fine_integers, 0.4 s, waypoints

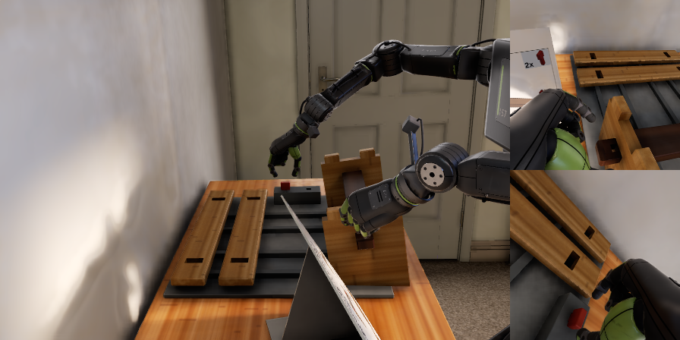R 592 -325 109, -2 -17 -99, 100 -6 -1, 26, tips 15 18 124, 15 75 125, 7 44 74, -10 40 66, -21 39 60. L 448 185 193, -11 -67 -73, -99 1 14, 44, tips 15 -6 124, 15 -87 125, 6 -43 74, -10 -40 66, -21 -39 60. Base. Camera 625 1031 599, 4 -94 -33, -100 -2 -6
59204,-32495,10900,22061,20711,-1913,2620,1499,1843,12432,1505,7528,12516,652,4398,7438,-971,3980,6596,-2147,3891,5978,44844,18497,19348,17868,-17061,5442,4386,1487,-646,12416,1534,-8719,12508,625,-4343,7428,-960,-3984,6582,-2112,-3901,5952,0,0,0

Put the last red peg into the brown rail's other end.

59017,-33099,7300,21979,20613,-1877,2663,1536,1745,12436,1500,7540,12514,651,4392,7441,-977,3985,6519,-2045,3953,5873,44820,18492,19367,17911,-17082,5479,4351,1489,-725,12447,1546,-8668,12542,626,-4345,7439,-967,-4028,6535,-2135,-3906,5777,31,-4,0
